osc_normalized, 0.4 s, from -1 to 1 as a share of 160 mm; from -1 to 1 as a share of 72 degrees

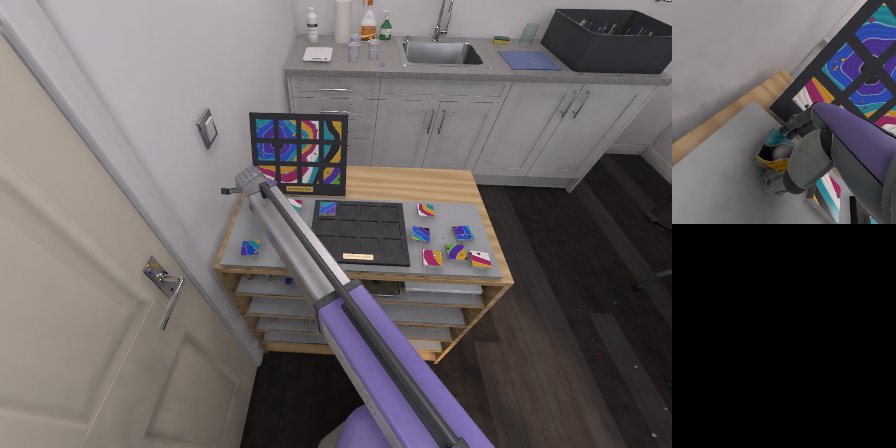R 551 751 31, 0 1 -100, 88 48 1, 60, tips 15 10 122, 23 85 123, 6 85 123, -9 32 79, -18 32 70. Base. Camera 25 208 751, 58 29 -76, 45 -90 0

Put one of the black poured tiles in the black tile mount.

[0.000, 0.000, 0.000, 0.000, 0.000, 0.000, -0.10, 0.001, -0.005, 0.000, 0.000, -0.012, 0.000, 0.000, -0.014, 0.001, 0.000, 0.000, 0.000, 0.000, 0.000, 0.000, 0.000, 0.000, 0.000]
